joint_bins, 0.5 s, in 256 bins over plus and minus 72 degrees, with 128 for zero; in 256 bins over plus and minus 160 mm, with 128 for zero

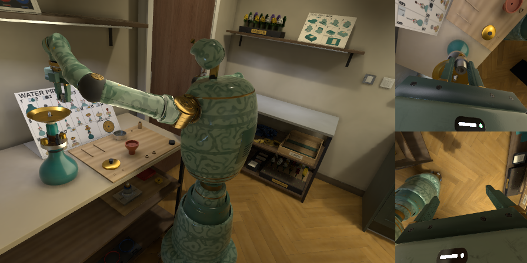R joints 92 15 87 122 52 122 2, 192 -568 175, 0 0 -100, 0 -100 0, 110. L joints 126 54 -100 68 151 -135 -7, 545 435 349, 0 0 -100, -95 -31 0, 30. Torso joints 276. Base. Camera -384 918 716, 44 -78 -44, -83 -54 13

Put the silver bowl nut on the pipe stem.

128 128 128 128 128 128 128 255 131 137 124 120 124 126 138 1 128 128 128 128
